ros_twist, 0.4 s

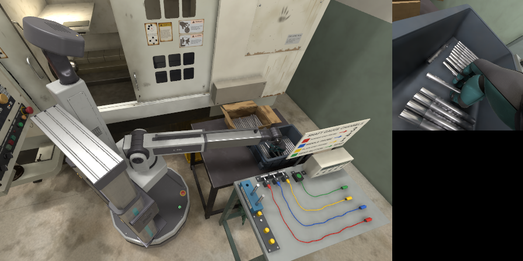R 673 -574 -6, -11 8 -99, 80 -58 -13, 18, tips 15 31 122, 24 64 123, 6 64 123, -8 32 78, -18 32 70. Base. Camera -235 -574 1020, 53 38 -76, 62 -79 3

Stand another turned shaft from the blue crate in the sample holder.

twist: {linear: {x: -0.012, y: 0.009, z: 0.011}, angular: {x: 0.00, y: 0.00, z: 0.00}}
gripper: {position: 0.017}
thumb: {thumb_x: 0.000, thumb_y: 0.000, thumb_z: 0.000}
index: {index_x: 0.000, index_y: 0.000, index_z: 0.000}
middle: {middle_x: 0.000, middle_y: 0.000, middle_z: 0.000}
ring: {ring_x: 0.000, ring_y: 0.000, ring_z: 0.000}
little: {little_x: 0.000, little_y: 0.000, little_z: 0.000}
cmd_vel: {linear: {x: 0.000, y: 0.000}, angular: {z: 0.000}}
